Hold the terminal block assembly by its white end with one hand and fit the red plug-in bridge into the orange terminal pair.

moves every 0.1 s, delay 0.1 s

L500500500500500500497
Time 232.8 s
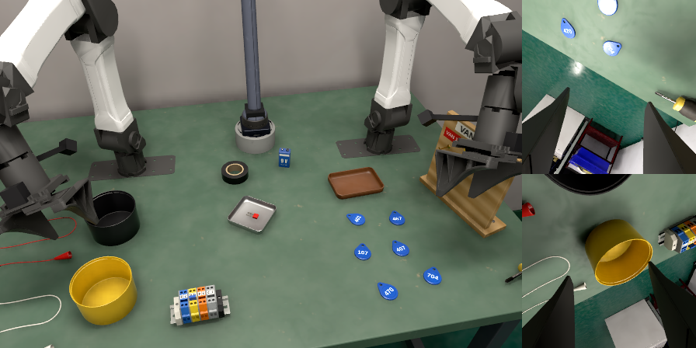C541 R421637376538587468593465514075 L582630385481583448589537527075

R502500500503504499500 L492500498502498504500
R506499500508510499500 L480500495505494510496
R510498498513517498500 L467502492508490516500
R515497494518522497500 L454504490512488520493
R519496490520525497500 L444505489514488522500
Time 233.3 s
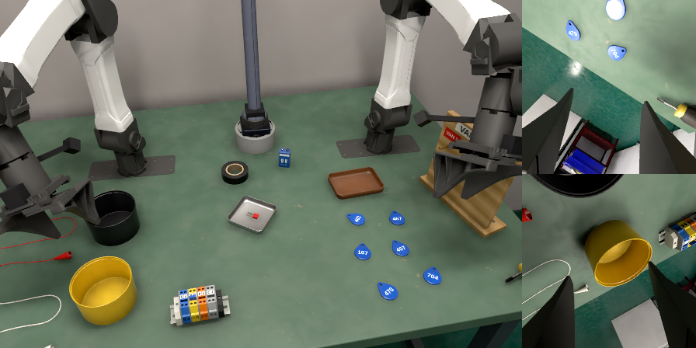C541 R423637376537588471593462504075 L576631384477584451585542533061

R520497489521527497500 L438505489516489522495
R522498489522529498500 L436503490516490520500
R524499488523530498500 L438502492516491518500
R525500486523530499500 L443500494515490516500
R526501485523531500500 L450497495515487516491
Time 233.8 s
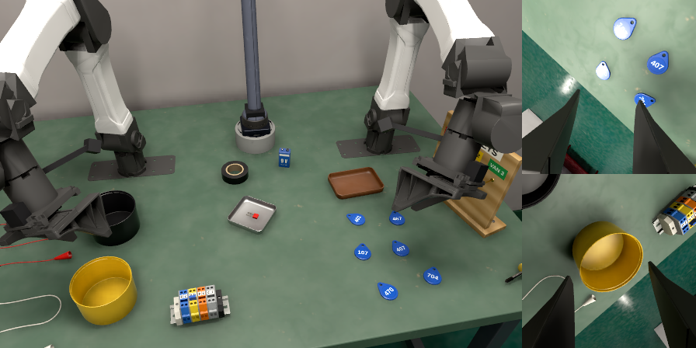C541 R430636371535591479588460475075 L557634382465586462574550545056

R526503485522531501500 L450496497517486515500
R526503485522531502500 L444496498518486515494
R526504484521532503500 L438498501519489514500
R526504484520531503500 L436500505519491512500
R525505484519531504500 L444500505518491511500
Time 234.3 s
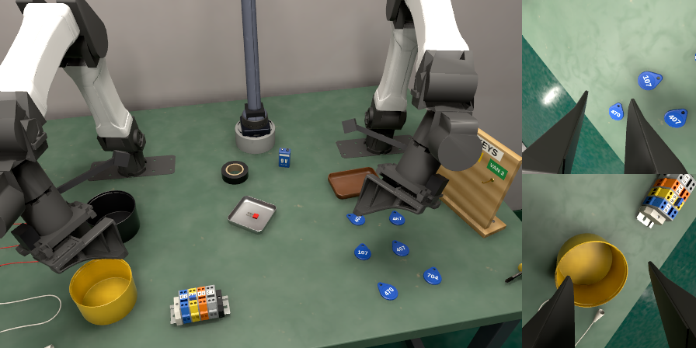C541 R439637364531594488575468442075 L539635383457586473562550561041

R524507485518530505500 L455497503517488510494
R523509486517529506500 L458498504518486509500
R523513487517528507500 L452501509521486508500
R522517488517528507500 L447510517525488506500
R521521489518527508500 L446522526529489504500
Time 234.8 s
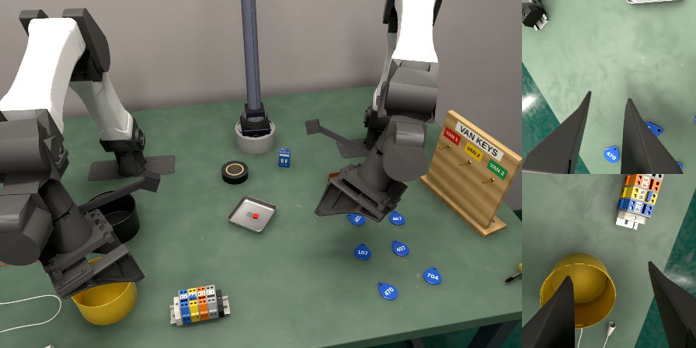C541 R448638358526597496556482419075 L522636386453587484552542575035

R520525490518527509500 L451530532532488501500
R519529491518527510500 L456534534533487499500
R520531493517525511500 L459536536532487496500
R520533494516523511500 L462538539531489494500
R519530495514519511500 L468536539528492494500
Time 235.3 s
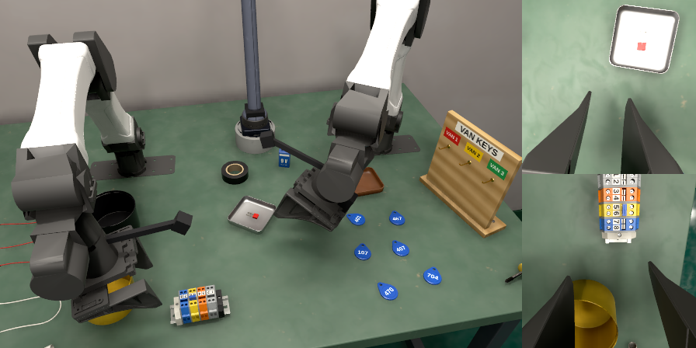C541 R457648354519598509531503405075 L503646397454589508544515589035

R515526496511514509500 L477531535523494494500
R510519498508510507500 L487523527518496495500
L494515519
hold
hold
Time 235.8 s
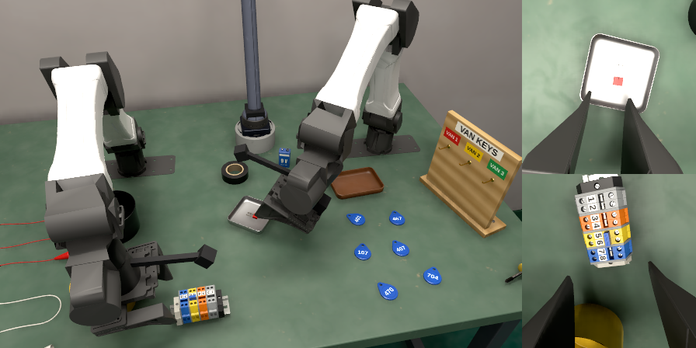C541 R461654353515598516520512403075 L497653404458589519541500591035

R500506500503502503490 L498508510507498499493
R500514501506502505500 L491513507504498503500
R500522502509502507488 L484519506503497506495
R501528502510501508500 L483524510503497507500
R502530504510501507500 L484525513504498506500
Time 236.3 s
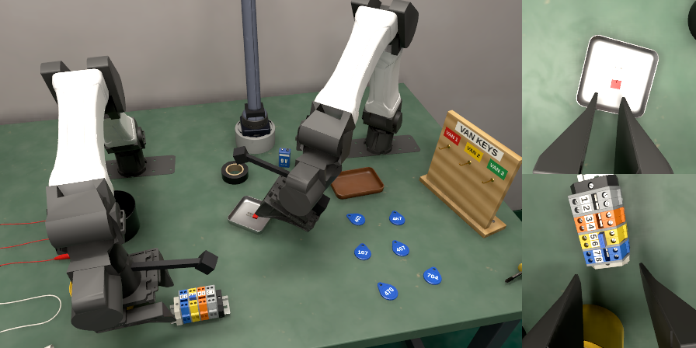C541 R461656352513597519518516403059 L496655405456588520539499592023

R502524504508501506500 L488520512
R501516503506501505500 L491515510
R501509501
hold
hold
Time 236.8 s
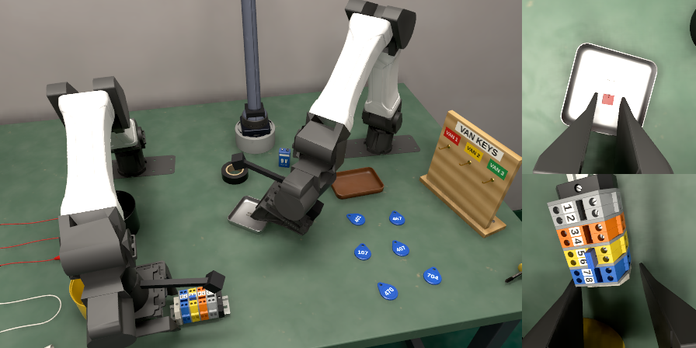C541 R462661352510597524517522404059 L494660408454586521538498592023

hold
R501510503503500502492 L496507503502500501500
R502513504504499502500 L496508502502501500500
R502514504 L496509502
R502514504
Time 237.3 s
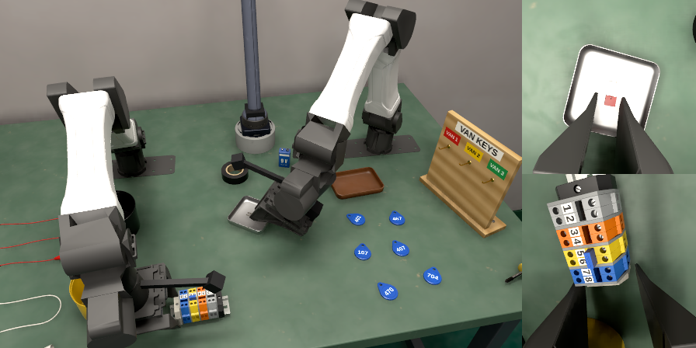C541 R462662353510596525517523404051 L494660408454586520538499592023

L496507502501501500500
hold
R502508502
hold
R502508502502499501488 L496505501500501501483
hold
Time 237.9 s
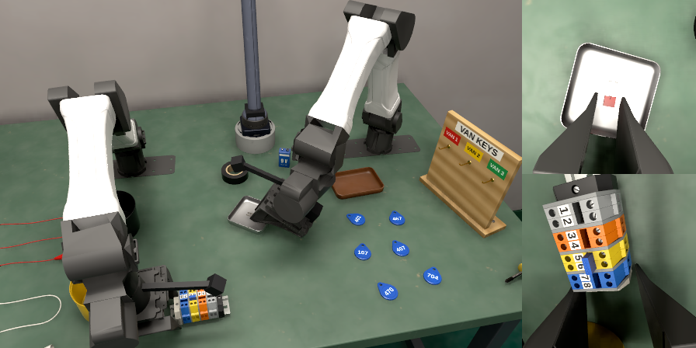C541 R462663353510596526517524404050 L494661408454586521538498592023

hold
hold
R502508502502499501494
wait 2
R507499498499504499500 L502495502499500496500
R511491495497508498500 L506484502497500493500
R515488494496512497500 L503473496490504493500
R517488495496515497500 L499463488481509494500
R518488498496516497500 L492459475470513497500
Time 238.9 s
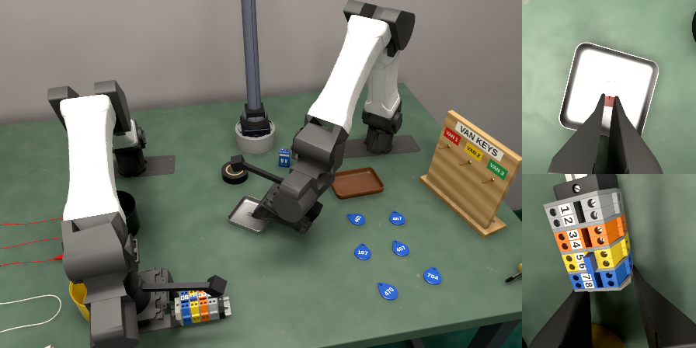C541 R463663353511596525513524404044 L495659408458588520539497592010

R519489499496516497500 L487462465462517500500
R518489500496514498500 L489469463460518499500
R517490499496513498500 L489475461459519498500
R515491499497510498500 L489474457457519497500
R513492499497508498500 L488469454455519496500
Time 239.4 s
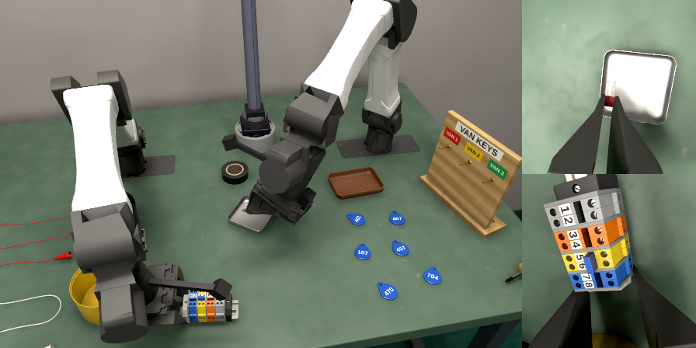C541 R467663354514596524499524403044 L491651400460592497554526580010

R510492499 L486463451454519496500
R509493499 L486461448453518494500
R508493499 L486470446455518492500
L486480446458517488500
L487484447459516486500
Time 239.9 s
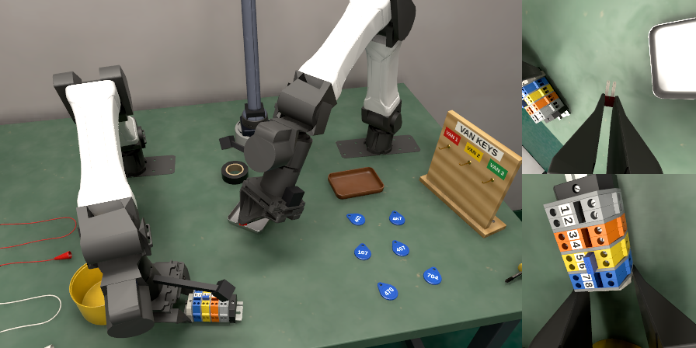C541 R468663355515596523495524403044 L488647389462588471569548554010

L486485447461514484500
L487487447462512482500
L489487447463511480500
L491484447462509479500
L492480446462508478500
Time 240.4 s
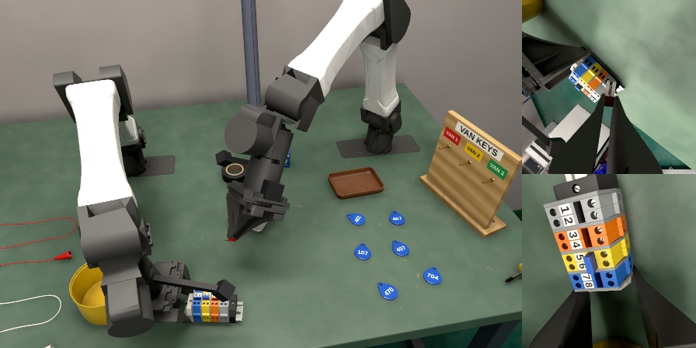C541 R468663355515596523494524403044 L484642374467574441584551517010

L492481447463506476500
L491484448465505474500
L491492453468503473500
L491500460472502473500
L492505468478501476500
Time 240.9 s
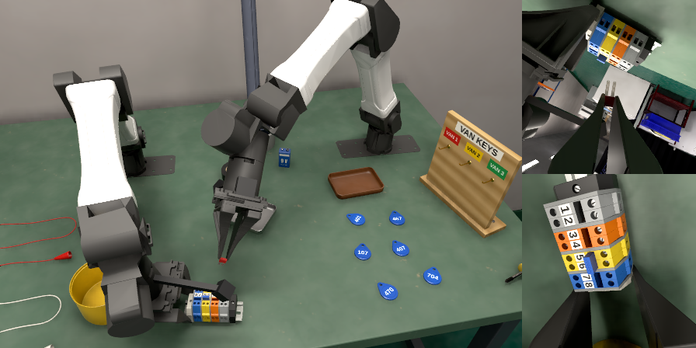C541 R468663355515596523494524403044 L481639360478556420595530494010

L493506474482500480500
L494502479486499485500
L494498483488499489500
L494496486
hold
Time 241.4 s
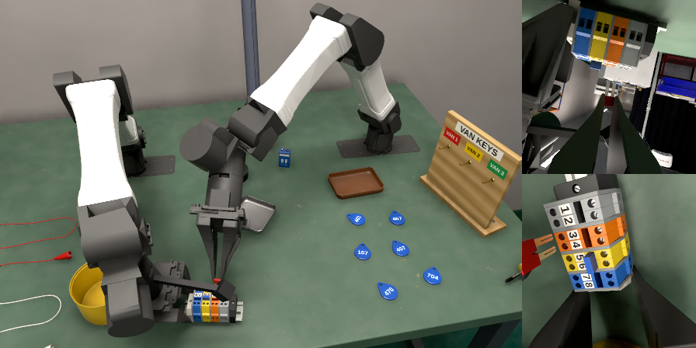C541 R468663355515596523494524403044 L479643355486547413599510490010

hold
L494497493
L493498494496499499500
hold
hold
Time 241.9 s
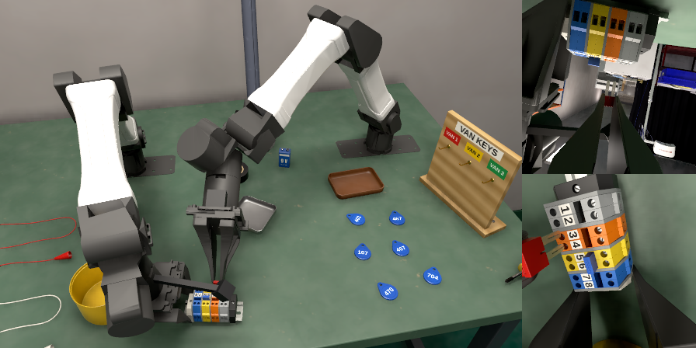C541 R468663355515596523494524403044 L479642353488544411599506490010

R504502501500501499500 L491504495497500501500
R502509502502501500500 L490509495498501502500
R501511503503501500500 L489512495
R502512503 L490514496
L491514497
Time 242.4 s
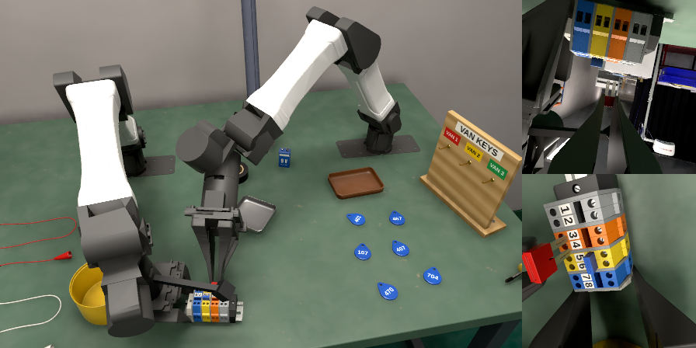C541 R468663355515596523494524403044 L479643353488543411599507490010

L492512498
L492510498
hold
hold
hold
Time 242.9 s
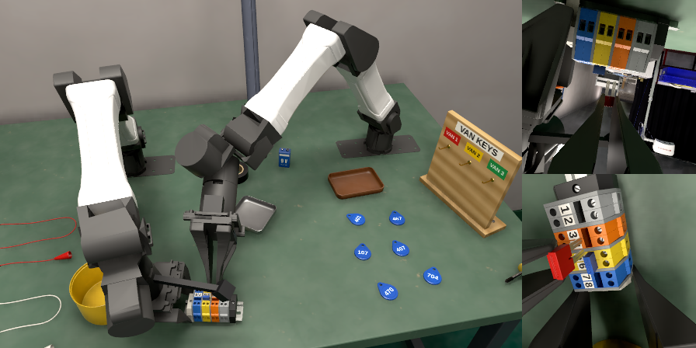C541 R468663355515596523494524403044 L478645352488543410599507490010

L499518502502500497500
L503527504504500495500
L504534505506500493500
L505539505506500492500
L507544508508501491500
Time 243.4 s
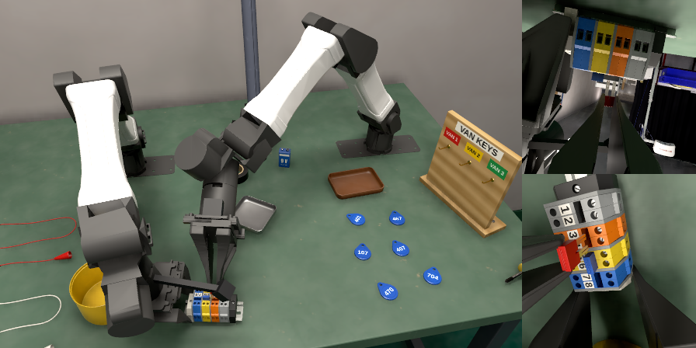C541 R468663355515596523494524403044 L478648352488544411599506490010

L508546510509501490500
L509542511509501491500
R502511503503500500500
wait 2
L508539511509501491510
L508539511509501491507
hold
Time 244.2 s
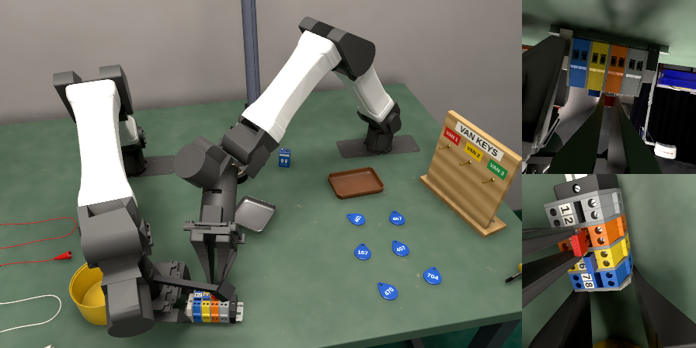C541 R468663355515596523494524403043 L478650353489546412599504490019

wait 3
L504513506504501496500
L501491503499501500500
L499478502497500503500
L498469501495500504500
L498468500495500505500
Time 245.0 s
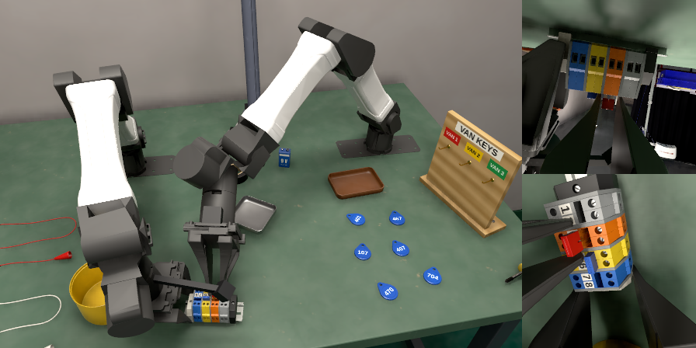C541 R468663355515596523494524403043 L478650353489546412599504490017

hold
L498472501
hold
L498481501497500503489
hold
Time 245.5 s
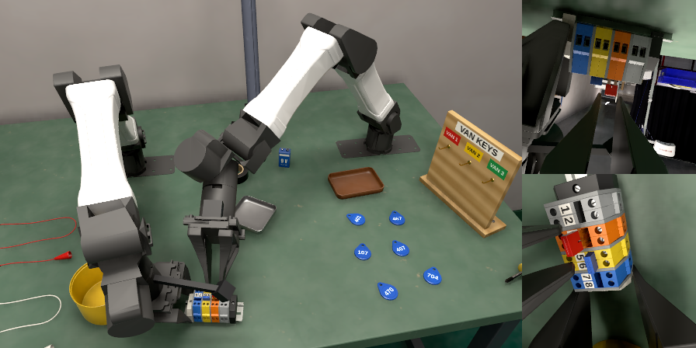C541 R468663355515596523494524403043 L478646352489544411599506490017

hold
hold
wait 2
L499483501497500502510
L499483501497500502505
hold
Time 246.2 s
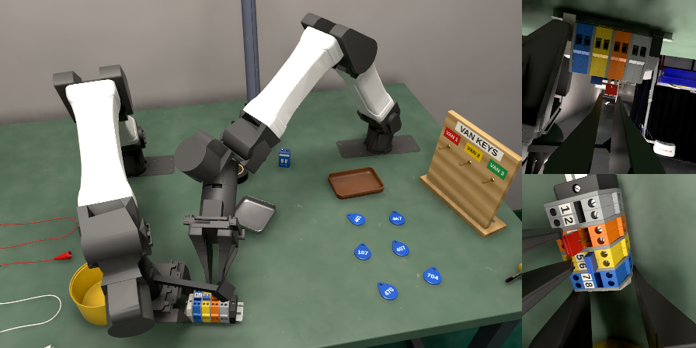C541 R468663355515596523494524403043 L478646352489544411599506490018

hold
L499491501498500501500
L499507501501500499500
L500515501502500498500
L500516501
hold
hold
L500517501502500498500
L500519501503500497500
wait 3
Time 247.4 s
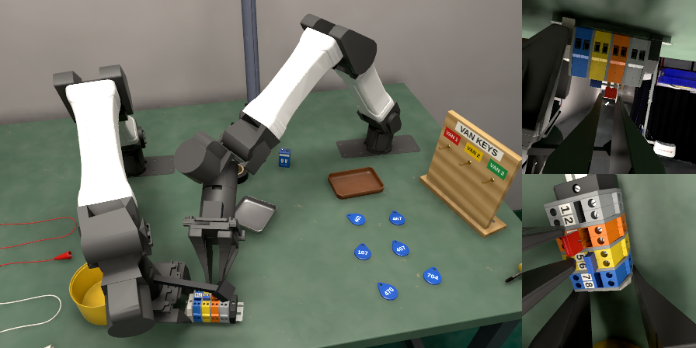C541 R468663355515596523494524403043 L478648352489545411599505490015

hold
L499511501501500499491
L499509500
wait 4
L506529510508501494500
L512547520515501490500
L518559526523501488500
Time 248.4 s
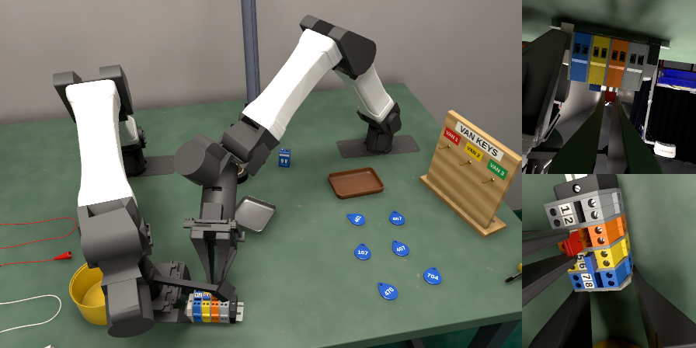C541 R468663355515596523494524403043 L478649352489545411599505490010

L522568531531500486500
L524573530538499486500
L526578531542499485500
L534592542545500481500
L543608556546501477500
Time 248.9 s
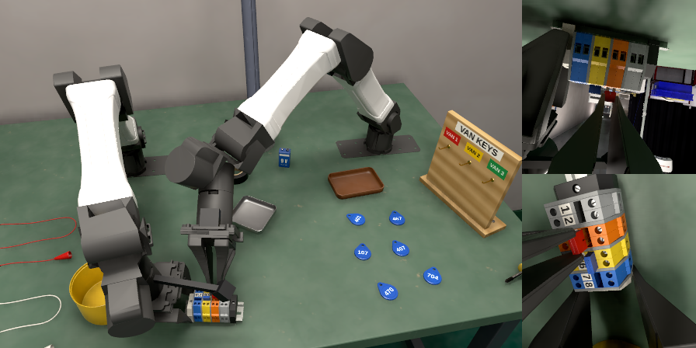C541 R468663355515596523494524403043 L478650352492558419600504493010

L554622570548502473500
L564636584551503468500
L574647596556504463500
L583657607561505459500
L586657610562505458500
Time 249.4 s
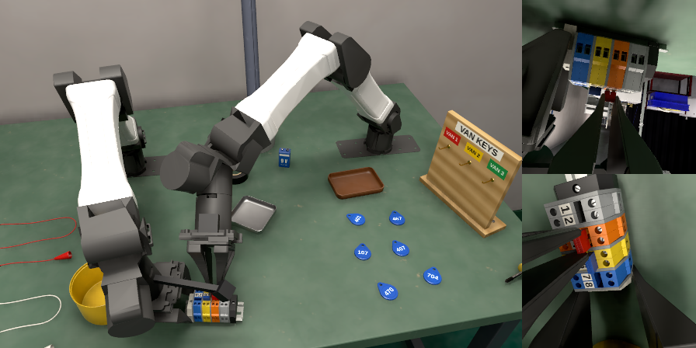C541 R468663355515596523494524403043 L478653352493562422600504493010

hold
L585649608
L583643606558504461500
L576634596553504464500
L567623584548504468500
L558614573542503472500
L549604561537503475500
L541590550531503479500
L533576540526502483500
L526563531521502487500
L520551522516501490500
L518548521515501491500
hold
L519550522
hold
L518549521
L514538516512501493500
L509524509508501495500
L504509504503501498500
L500495499500500501500
L498484498498500503500
L497475498496501504510
L497474498496501504503
L497474498
hold
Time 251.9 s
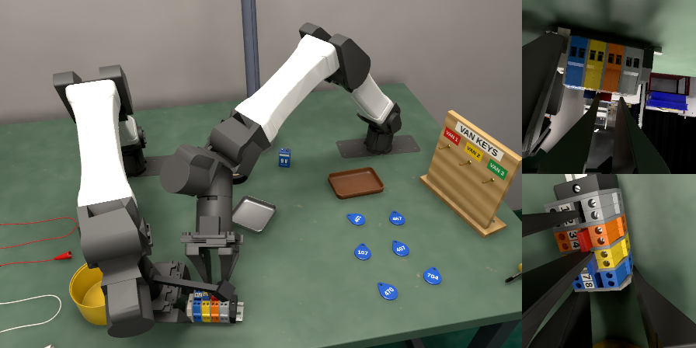C541 R468663355515596523494525403043 L479650351493561421600505495013

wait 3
L495469496495500506500
L494463495493500507500
L494461494
L494461494493500507487
hold
L494467495
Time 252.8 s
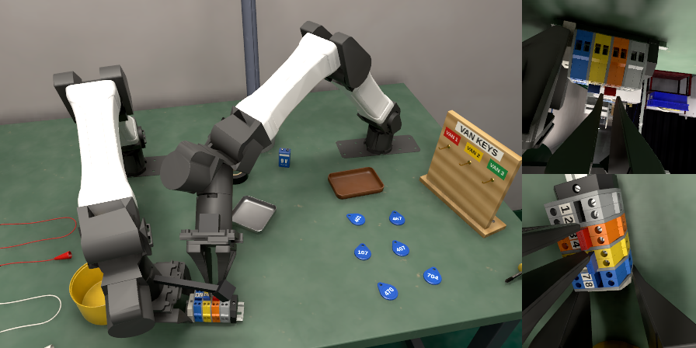C541 R468663355515596523494525403043 L479648351493560420600506495013

hold
L494469495494500506500
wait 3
L496494495497500503500
L497515496501500500500
L500525499503500498500
L503534504506500495500
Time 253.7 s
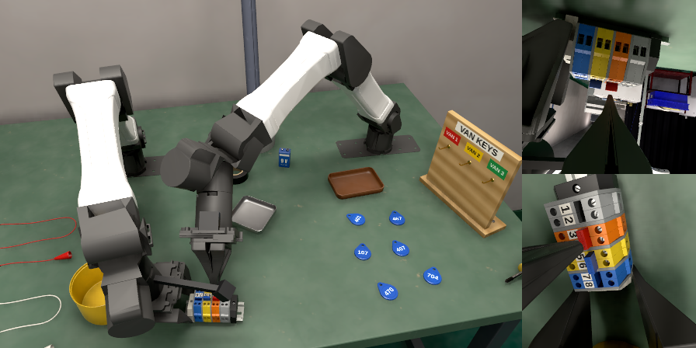C541 R468663355515596523494525403043 L479648351493559420600506495000

L509550513511501491500
L517565523517502487500
L525583534524503482500
L534599546530504478500
L543614558536504473500
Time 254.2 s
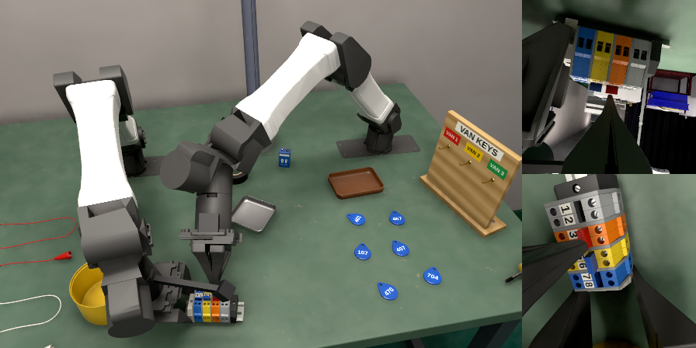C541 R468663355515596523494525403043 L478650351493560420600505495000

L552626569542504469500
L553625570542504469500
L551617568540504471500
L544602558535504475500
L535586545528503480500
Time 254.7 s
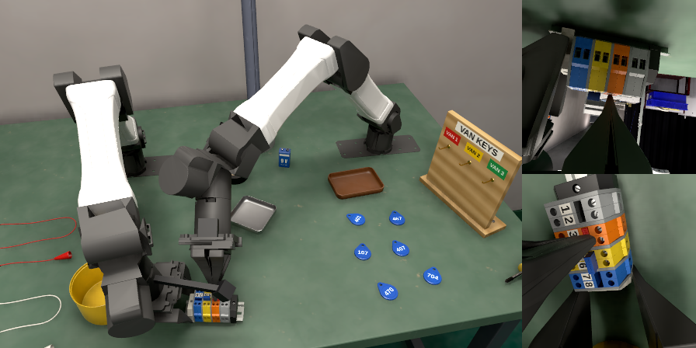C541 R468663355516596523494525403043 L478651351494561421600504495000

L525568533521502485500
L518552524516502489500
L516549522515502490500
L516550523
L516551523515502489500
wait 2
L510534515510501493500
R501511503503500501515 L504515507505501497500
L500491502500500501500
L498470499496500504500
L499457501495501506500
R501510499500500501500 L503448505494502507540
